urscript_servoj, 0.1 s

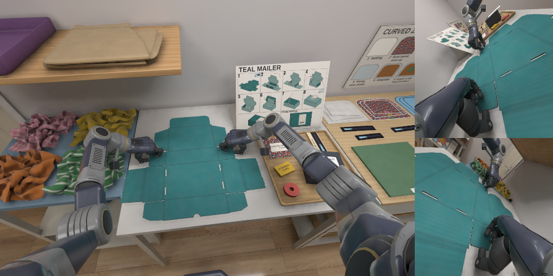R joints 32 54 -68 40 98 -63 -88, 599 -170 819, 9 14 -99, 26 95 16, 15, tips 16 25 107, 17 68 108, 6 43 74, -10 40 66, -22 39 60. L joints 11 45 0 38 47 -80 -95, 602 164 819, 10 -14 -99, -24 96 -15, 15, tips 16 -25 107, 17 -68 108, 6 -43 74, -10 -40 66, -22 -40 59. Torso joints 630. Base. Head -7 49. Camera 109 -10 1488, 66 -8 -75, -12 -99 0
servoj([0.5638, 0.9485, -1.1786, 0.6979, 1.7174, -1.0951, -1.5370]) # right
rq_move(214) # right
set_thumb([0.016, 0.025, 0.107]) # right
set_index([0.017, 0.068, 0.108]) # right
set_middle([0.006, 0.043, 0.074]) # right
set_ring([-0.010, 0.040, 0.066]) # right
set_little([-0.022, 0.039, 0.060]) # right
servoj([0.1926, 0.7832, -0.0033, 0.6674, 0.8133, -1.3995, -1.6558]) # left
rq_move(214) # left
set_thumb([0.016, -0.025, 0.107]) # left
set_index([0.017, -0.068, 0.108]) # left
set_middle([0.006, -0.043, 0.074]) # left
set_ring([-0.010, -0.040, 0.066]) # left
set_little([-0.022, -0.040, 0.059]) # left
set_torso([0.630])
set_base([0.000, 0.000, 0.0000])
set_head([-0.1196, 0.8487])

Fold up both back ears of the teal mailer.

servoj([0.5698, 0.9400, -1.1605, 0.7096, 1.7349, -1.1086, -1.5534]) # right
rq_move(217) # right
set_thumb([0.017, 0.026, 0.107]) # right
set_index([0.017, 0.067, 0.108]) # right
set_middle([0.006, 0.044, 0.074]) # right
set_little([-0.021, 0.039, 0.060]) # right
servoj([0.1910, 0.7806, 0.0083, 0.6740, 0.8382, -1.4201, -1.6608]) # left
rq_move(216) # left
set_thumb([0.018, -0.026, 0.107]) # left
set_index([0.017, -0.067, 0.108]) # left
set_middle([0.006, -0.043, 0.075]) # left
set_little([-0.021, -0.040, 0.060]) # left
set_base([0.000, 0.000, -0.0001])
set_head([-0.1174, 0.8476])
